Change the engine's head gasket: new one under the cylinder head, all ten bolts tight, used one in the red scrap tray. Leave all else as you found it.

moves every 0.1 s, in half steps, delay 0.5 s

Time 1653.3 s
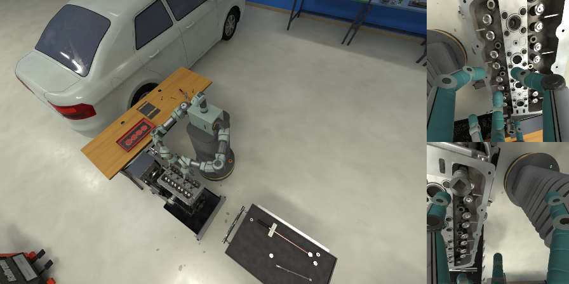C559 R377883422514599507575485564142t500416647i571541647m429541647e335840478 L405877388490599486475484404044t500531647i526485646m475485647e479813382

R517496472t500502501
R520490440
R521490435
R517490432t500493497e542504443
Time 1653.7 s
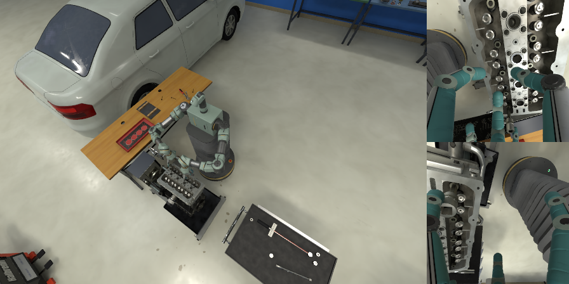C559 R372883433513599505575486565142t500412644i571541647m429541647e328841488 L405876389490598486475484405044t500531647i526485646m475485647e479812382

R499490434t500487495e535502454
R485496475t500486495
R481500528t500496499
R476502563t500501501
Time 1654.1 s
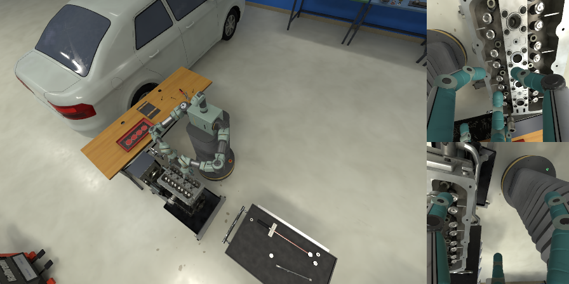C559 R375884433514599506576485564142t500424649i571541647m429541647e329841486 L405876389490598486475484404044t500531647i526485646m475485647e479812382

R475502571t500503501
R489506571
R507508568t500510504
R521504526t500510504
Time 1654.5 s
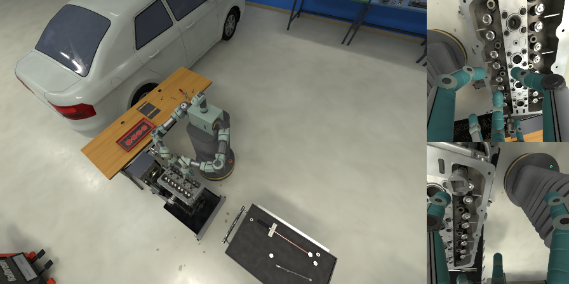C559 R377883422514599507575485564142t500416646i571541647m429541647e335841479 L405877389490599486475484404044t500531647i526485646m475485647e479813382

R519496474t500504501
R522492439t500499500
R521490433t500498499e540500442
R513490430t500491497
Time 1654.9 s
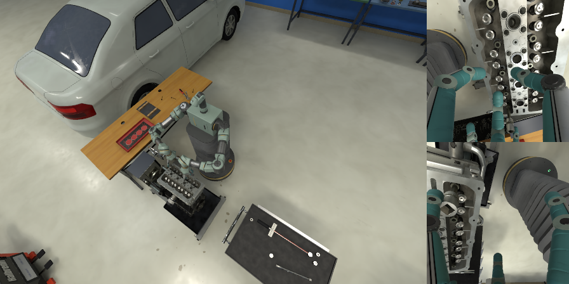C559 R372884432513599505575487565142t500411644i571541647m429541647e328841488 L405876389490598486475484404044t500531647i526485646m475485647e479812382

R497490432t500485495
R483496476t500484494
R481500528t500495498
R477502565t500501501
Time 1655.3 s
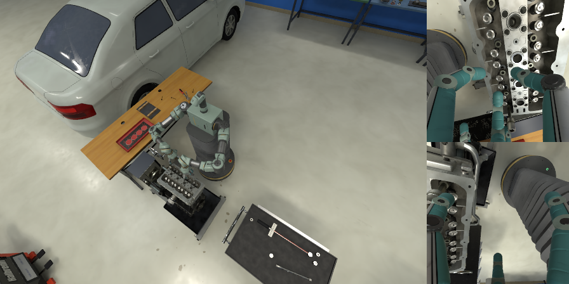C559 R376884432514599506576485564141t500429650i571541647m429541647e331841484 L405876390490598486475484405044t500531647i526485646m475485647e479812382

R475502573t500503502
R489504571t500504502
R507510566t500509504
R518506522t500509503
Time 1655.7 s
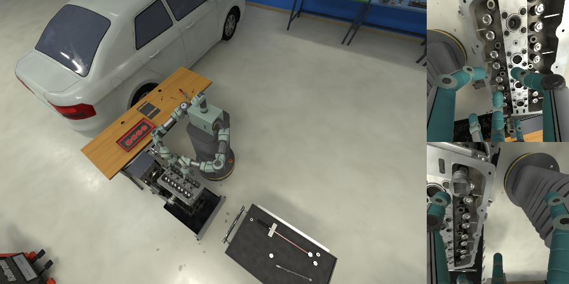C559 R376883422514599507575485565142t500415645i571541647m429541647e333841480 L405877388490599486475484404044t500531647i526485646m475485647e479813382

R519496472t500503501e523506467
R522490439t500499500
R523490435t500498499
R513488432t500493497
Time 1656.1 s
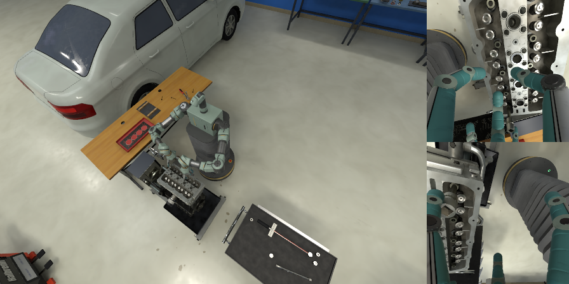C559 R372884433513599505575487565142t500412645i571541647m429541647e328841488 L405876389490598486475484405044t500531647i526485646m475485647e479812382

R497488436t500487495
R484494478t500487495
R481500528t500497499
R476504563t500501501
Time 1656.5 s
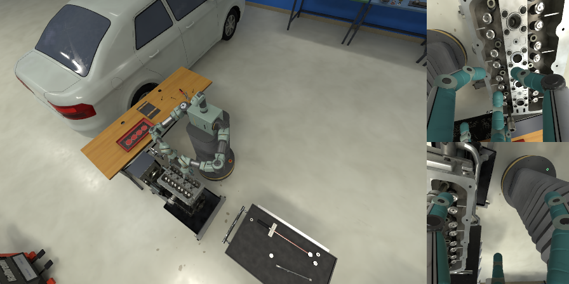C559 R376884432514599506576485564142t500427650i571541647m429541647e331842484 L405876389490598486475484405044t500531647i526485646m475485647e479812382

R475504571t500503501
R489506571e471518551
R507508568t500510504
R521504524t500510504
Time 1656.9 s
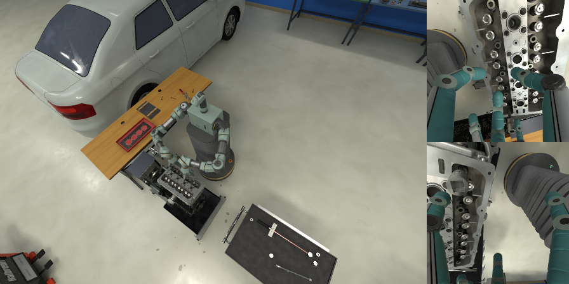C559 R376883423514599506575485565142t500415646i571541647m429541647e333840480 L405877388490599486475484404044t500531647i526485646m475485647e479812382

R519496474t500503501
R522492439t500499500
R523490435t500498499
R513488430t500492497
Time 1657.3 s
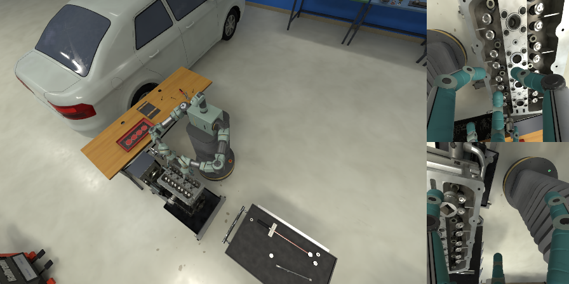C559 R372884434514599505575486565142t500414645i571541647m429541647e328842490 L405876389490598486475484404044t500531647i526485646m475485647e479812382

R497490432t500485495
R481496474t500484494
R481500528t500495498
R477502565t500501501
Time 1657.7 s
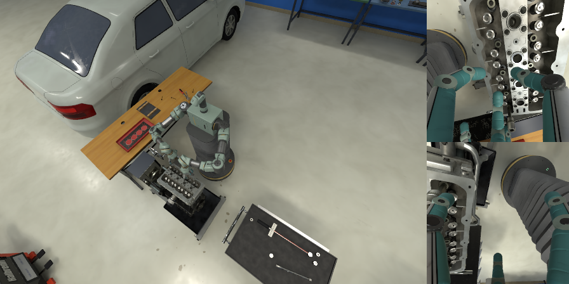C559 R375885433514599506575485564142t500426649i571541647m429541647e330842486 L405876389490598486475484404044t500531647i526485646m475485647e479812382

R477502573e465514554
R489504571t500504502e473518549
R505510570t500509504
R513506551t500509503
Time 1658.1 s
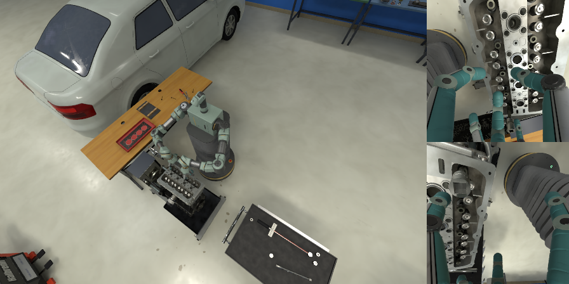C559 R376884422514599507575485564142t500415645i571541647m429541647e333841480 L405877388490599486475484404044t500531647i526485646m475485647e479813382

Rt500502501
Rt500499500
Rt500498499
hold
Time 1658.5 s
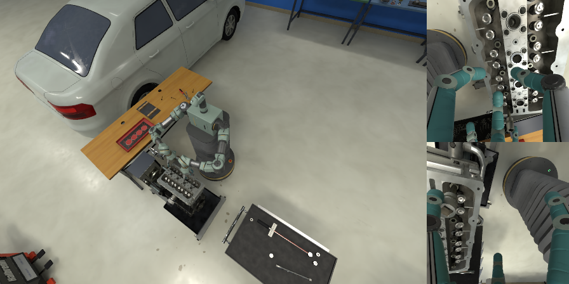C559 R372884433513599505575486565142t500412644i571541647m429541647e329842488 L405876389490598486475484405044t500531647i526485646m475485647e479812382

R502498498
R505494475
R513492450
R519490436
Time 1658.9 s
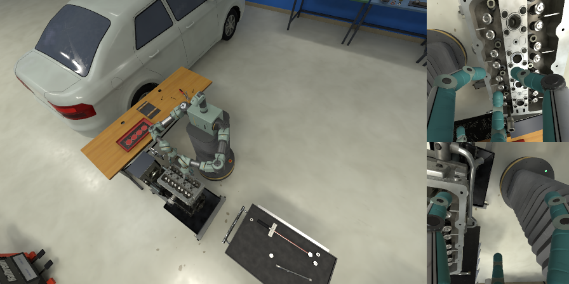C559 R374885439514599506575486565142t500419647i571541647m429541647e327843492 L405876389490598486475484404044t500531647i526485646m475485647e479812382

R523490435
R517488432
R501488432t500488496
R485496473t500487496
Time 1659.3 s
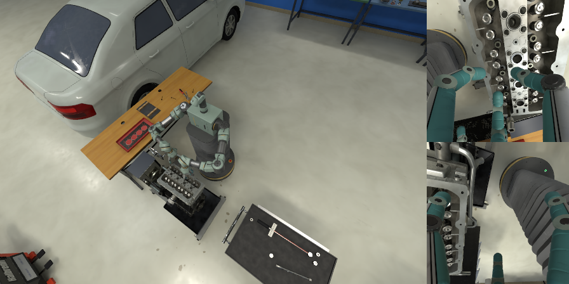C559 R374885438514599506575486565142t500418647i571541647m429541647e327843491 L405876389490599486475484404044t500531647i526485646m475485647e479812382

R481500528t500496499
R477502565t500501500
R475502573e466518556
R487506572t500504501e471518551
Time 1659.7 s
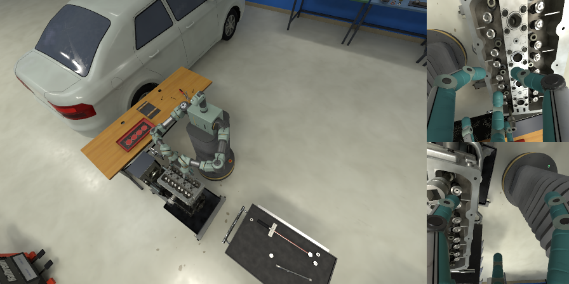C559 R377884426514599506575486564142t500423649i571541647m429541647e334841479 L405876390490598486475484405044t500531647i526485646m475485647e479812382

R507510568t500509504
R519504524t500509504
R519496472t500503501
R522492439t500499500
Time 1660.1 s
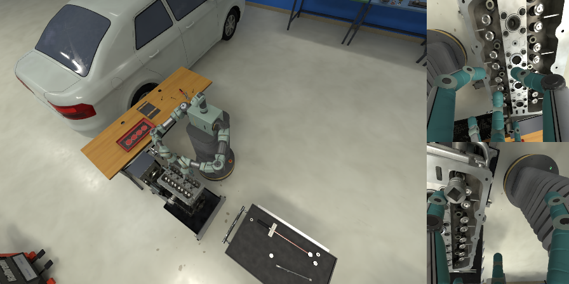C559 R374884426514599506575486565142t500414646i571541647m429541647e332841483 L405877388490599486475484404044t500531647i526485646m475485647e479812382

R523490435
R515488432t500492497
R497488434t500486495
R481494476t500486495
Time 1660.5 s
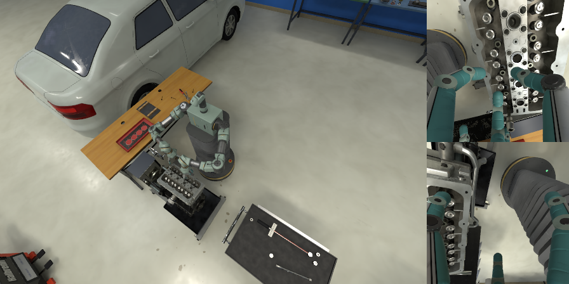C559 R374885437514599505575486565142t500419647i571541647m429541647e327843490 L405876389490598486475484405044t500531647i526485646m475485647e479812382

R481500528t500496498
R476502563t500501500e469516548
R477504571t500503501
R489506571t500505502
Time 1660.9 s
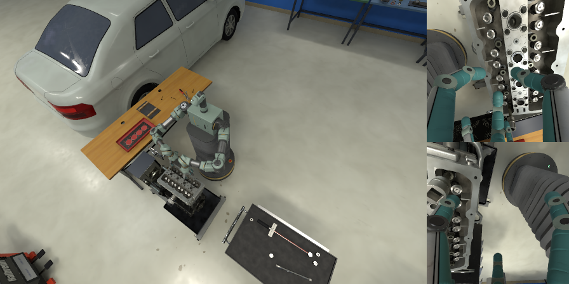C559 R378884426514599506575486564142t500424649i571541647m429541647e334841479 L405876389490598486475484404044t500531647i526485646m475485647e479813382

R507510568t500510505
R519502524t500511505
R519496474t500504502
R522492439t500500499
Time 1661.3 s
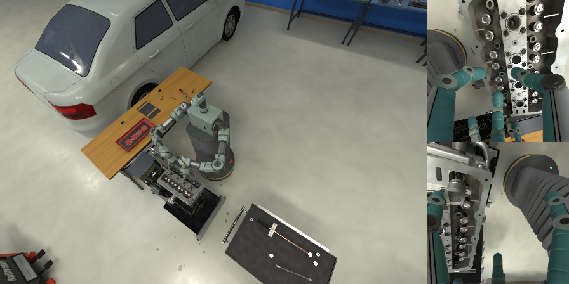C559 R374884428513599505575486565142t500411643i571541647m429541647e330842485 L405876389490599486475484404044t500531647i526485646m475485647e479812382

R523492435t500498499
R513488432t500493497
R497488434t500486496
R483494476t500487495
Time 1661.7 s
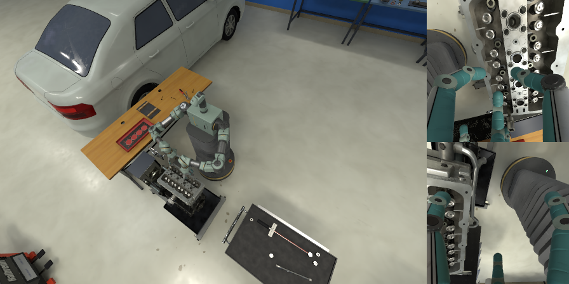C559 R374885437514599505575486565142t500419647i571541647m429541647e327843490 L405876389490598486475484405044t500531647i526485646m475485647e479812382

R481500528t500497499e486514524
R477502565t500501501e467514550
R477502573t500503501e466516556
R489506571
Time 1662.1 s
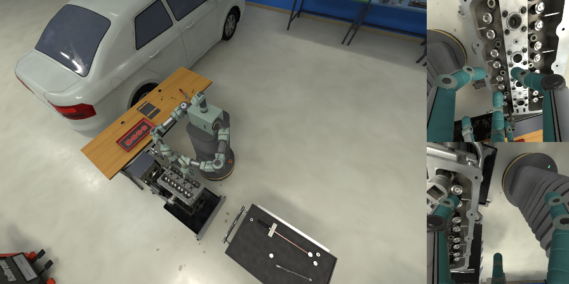C559 R377884425514599506575486564142t500422648i571541647m429541647e334841479 L405876389490598486475484404044t500531647i526485646m475485647e479813382

R507508566t500509503
R519504524t500509503
R519496472t500503501
R522492439t500499500
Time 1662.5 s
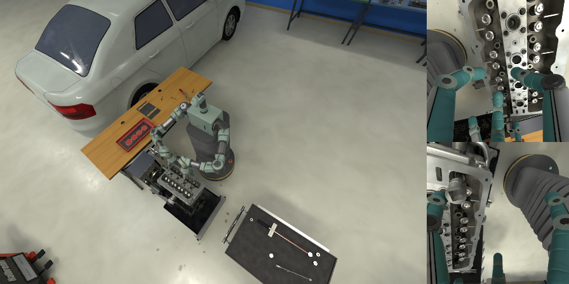C559 R374884427514599506575486565142t500415646i571541647m429541647e332842483 L405876389490599486475484404044t500531647i526485646m475485647e479812382

R523490433
R515490432t500492498
R497490434t500486496
R483496476t500486495
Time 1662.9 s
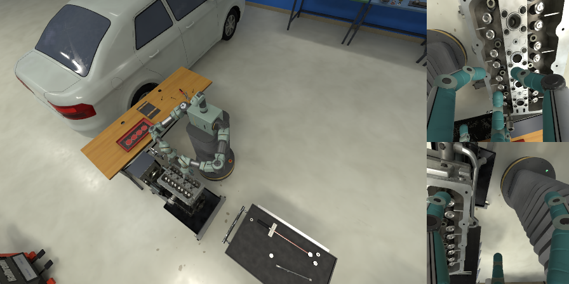C559 R374885436514599505575486565142t500420647i571541647m429541647e328843489 L405876389490598486475484404044t500531647i526485646m475485647e479812382

R481500528t500496498
R477502565t500501500e467514550
R475502573t500503501
R489506571t500505502
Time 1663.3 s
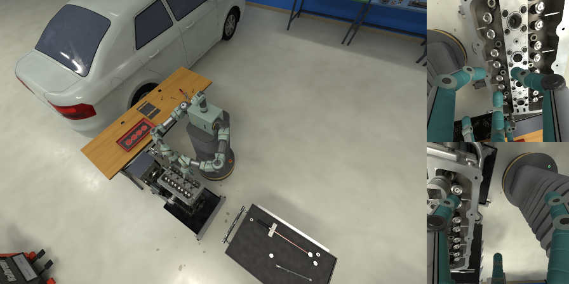C559 R378884425514599506575486564142t500423649i571541647m429541647e334841479 L405876389490598486475484404044t500531647i526485646m475485647e479813382

R507508566t500510505
R521504524t500510504
R521496474t500503501
R522492439t500500499
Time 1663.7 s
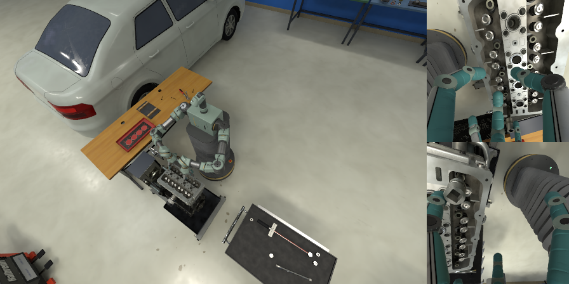C559 R374884428513599505575486565142t500411644i571541647m429541647e330842485 L405876389490599486475484404044t500531647i526485646m475485647e479812382

R521490433t500498499
R513488432t500492498
R497488434t500485496e535500454
R483494476t500486495
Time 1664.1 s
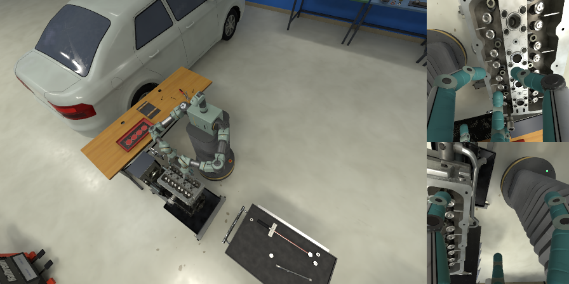C559 R373886437514599505575486565142t500419647i571541647m429541647e327843490 L405876389490598486475484404044t500531647i526485646m475485647e479812382

R481500528t500496498
R476504563t500502500
R477504571
R489506571
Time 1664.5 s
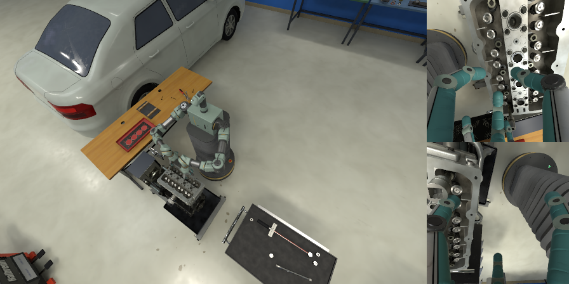C559 R378884427514599506575485564142t500428650i571541647m429541647e333842481 L405876390490598486475484405044t500531647i526485646m475485647e479812382

R505508572t500509504
R511506551t500508504
R509502525t500502501
hold
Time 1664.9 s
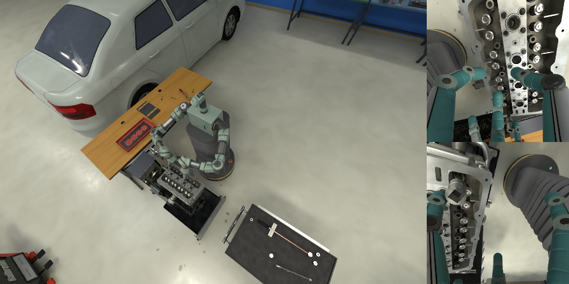C559 R374885427514599506575486565142t500415645i571541647m429541647e332842483 L405877389490599486475484404044t500531647i526485646m475485647e479812382

hold
hold
R505494473t500499500
R511492449
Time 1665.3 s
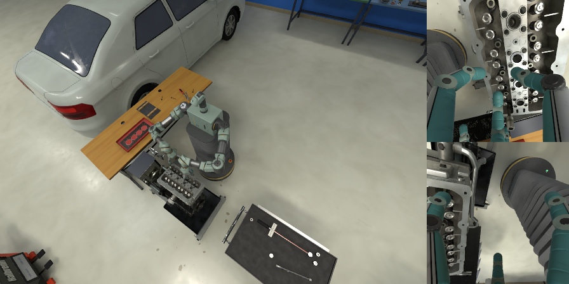C559 R373886438514599505575486565142t500419647i571541647m429541647e327843491 L405876389490598486475484404044t500531647i526485646m475485647e479812382

R519490432
R523492435
R517488432t500495498e541502445
R501488434t500488495
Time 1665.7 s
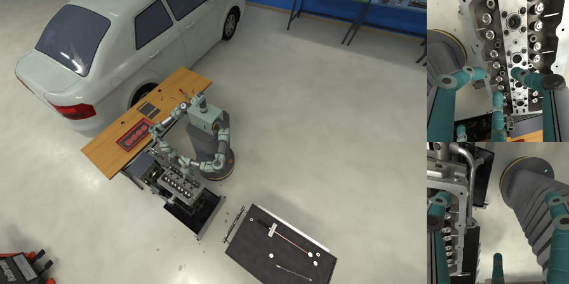C559 R374886439514599506575486565142t500419647i571541647m429541647e327843492 L405876389490599486475484404044t500531647i526485646m475485647e479812382

R485494473t500487495
R481500528t500496498 L500498502500492502500
R476502563t500501500 L501494506503456508500
R475502573 L501494508507412513500
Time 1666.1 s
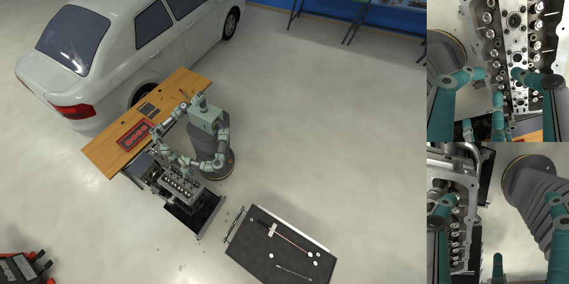C559 R376885431515599506576485563141t500428651i571541647m429541647e331842484 L405876390490598486475484405044t500531647i526485646m475485647e479812382

R490506573t500504502 L501494506512380517500
R507510568t500510505 L500498504514368519500
R519504524t500510505 L500498502514366519500
R519496472t500504502 L502498500514366519500
